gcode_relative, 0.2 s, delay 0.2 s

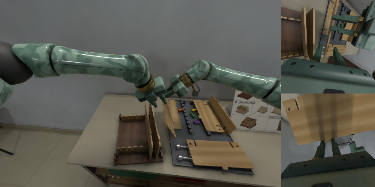R 559 -111 1009, 3 71 -70, -100 4 0, 21. L 478 -84 1036, 14 -50 -85, -5 -86 50, 34. Base. Head 0 39. Camera 170 0 1340, 78 0 -63, 0 -100 0

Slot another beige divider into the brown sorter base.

T1 G91 G1 X0.0 Y0.0 Z0.0 A0.0 B0.0 C0.0 S0.0
T2 G91 G1 X2.6 Y-6.8 Z-12.5 A0.2 B0.0 C0.2 S34.0
